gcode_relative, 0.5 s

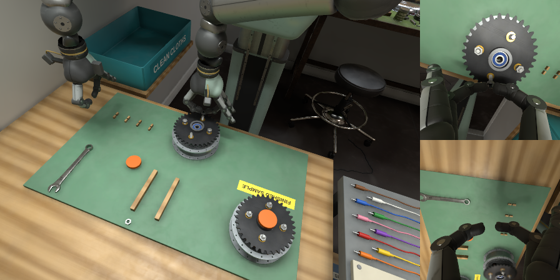R 467 -390 144, 0 1 -100, -98 -20 0, 16, tips 0 -18 128, 23 102 129, 0 16 131, -23 100 131. L 343 -89 115, 0 0 -100, 28 -96 0, 7, tips 0 14 128, 23 -90 139, 0 -11 130, -23 -91 139. Base. Camera 869 65 626, -64 -15 -76, -34 94 10

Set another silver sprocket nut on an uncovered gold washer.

T2 G91 G1 X-0.7 Y0.2 Z-5.3 A0.0 B0.0 C0.0 S0.0
